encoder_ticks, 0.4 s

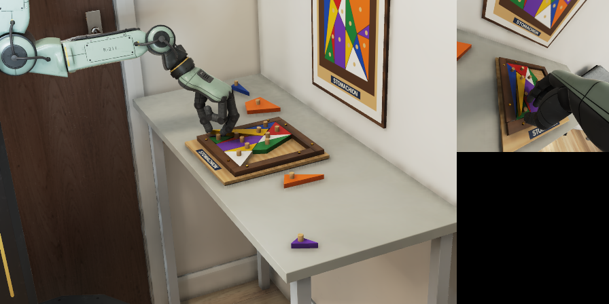R joints 14 -14 107 -20 -62 36, 454 -138 63, 0 1 -100, 71 -70 0, 23, tips 19 35 149, 31 77 150, 8 77 150, -14 49 80. Torso joints 802. Base. Camera -303 -1739 834, 40 81 -43, 88 -47 -6
2204,1888,3266,1817,1346,2455,23,19,35,149,31,77,150,8,77,150,-14,49,80,802,0,0,2048

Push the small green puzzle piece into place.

2203,1889,3244,1813,1366,2464,23,19,35,149,31,77,150,9,77,150,-14,49,80,802,0,0,2048
